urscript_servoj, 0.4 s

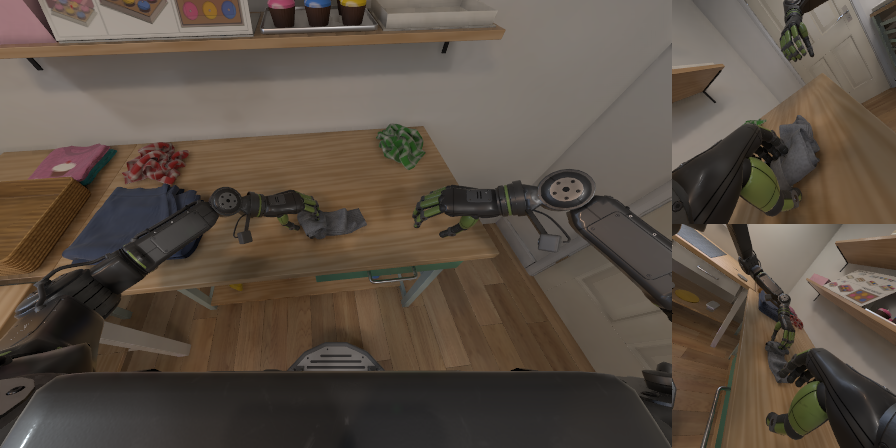R joints 19 69 -20 116 111 -59 -51, 389 -223 993, 9 29 -95, 27 91 31, 52, tips 15 13 124, 21 80 125, 4 81 126, -12 81 122, -28 82 109. L joints 40 45 -55 95 101 -40 -53, 484 87 888, 14 -38 -92, -30 86 -40, 52, tips 15 -14 124, 21 -80 125, 4 -80 125, -13 -81 122, -27 -83 110. Torso joints 461. Base. Head 0 54. Camera 95 -1 1420, 58 0 -81, 0 -100 0
servoj([0.3232, 1.1999, -0.3433, 2.0166, 1.9411, -1.0258, -0.8860]) # right
rq_move(116) # right
set_thumb([0.015, 0.013, 0.124]) # right
set_index([0.021, 0.080, 0.125]) # right
set_middle([0.004, 0.081, 0.126]) # right
set_ring([-0.012, 0.081, 0.122]) # right
set_little([-0.028, 0.082, 0.109]) # right
servoj([0.7000, 0.7787, -0.9626, 1.6494, 1.7548, -0.7000, -0.9223]) # left
rq_move(118) # left
set_thumb([0.015, -0.014, 0.124]) # left
set_index([0.021, -0.080, 0.125]) # left
set_middle([0.004, -0.080, 0.125]) # left
set_ring([-0.013, -0.081, 0.122]) # left
set_little([-0.027, -0.083, 0.110]) # left
set_torso([0.461])
set_base([0.000, 0.000, 0.0000])
set_head([-0.0016, 0.9490])

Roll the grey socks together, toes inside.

rq_move(117) # right
set_thumb([0.016, 0.013, 0.125]) # right
set_index([0.022, 0.080, 0.126]) # right
set_little([-0.028, 0.082, 0.110]) # right
servoj([0.7019, 0.7696, -0.9660, 1.6430, 1.7488, -0.6982, -0.9201]) # left
rq_move(151) # left
set_thumb([0.015, -0.020, 0.124]) # left
set_index([0.021, -0.073, 0.125]) # left
set_middle([0.004, -0.073, 0.125]) # left
set_ring([-0.013, -0.074, 0.122]) # left
set_little([-0.027, -0.080, 0.110]) # left
set_head([0.0010, 0.9485])
